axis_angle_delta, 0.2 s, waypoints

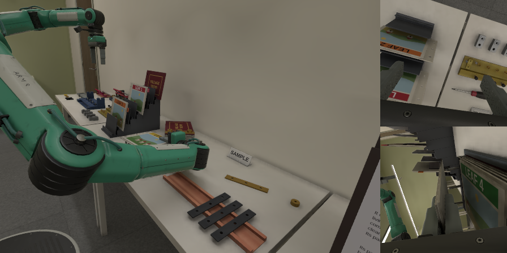R 558 -343 88, 11 99 -10, -1 -10 -99, 5. L 543 197 363, 0 0 -100, 0 100 0, 110. Base. Camera 97 -930 395, 69 66 -31, 71 -71 6

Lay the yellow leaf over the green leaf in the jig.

right position: 0.0 0.0 -0.8; gripper: 0.0
left position: 0.0 0.0 0.0
base: 0.0 0.0 0.0
